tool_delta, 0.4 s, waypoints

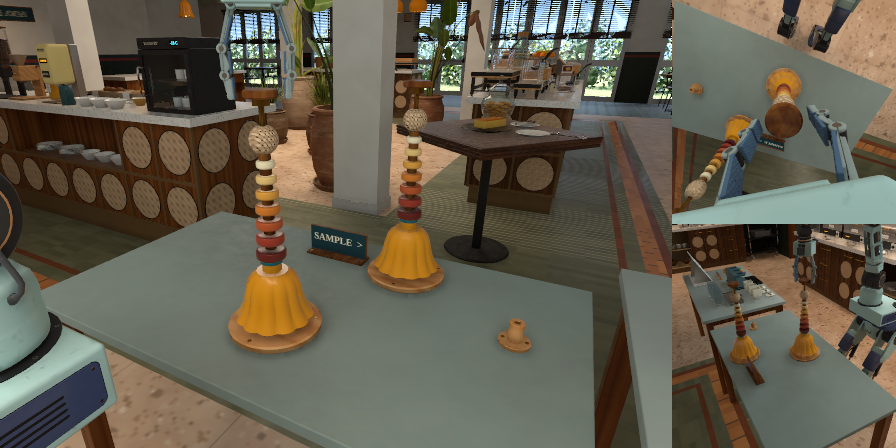R -126 55 738, 0 100 0, -99 0 -11, 80. Base. Camera 524, 0 38 93, 100 0 0

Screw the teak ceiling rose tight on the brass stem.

R500500487500500500501 B500500500
